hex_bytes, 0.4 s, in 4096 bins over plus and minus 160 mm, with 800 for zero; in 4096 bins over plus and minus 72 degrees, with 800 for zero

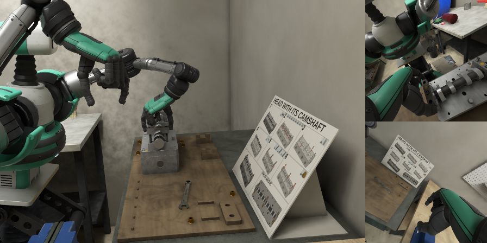R -160 126 681, 0 100 0, 100 0 7, 30, tips 15 16 125, 15 78 126, 6 44 74, -10 40 66, -22 39 59. L -100 314 1119, -1 97 22, 100 0 7, 49, tips 15 -3 125, 15 -88 125, 6 -45 62, -10 -42 56, -22 -42 51. Base. Camera 1341, -1 26 97, 100 5 0

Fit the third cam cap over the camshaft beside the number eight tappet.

800800800800800800AEF8008008008008008008008008008008008008008008007F28058258028007F7A61800800800800800800800800800800800800800800800800800800
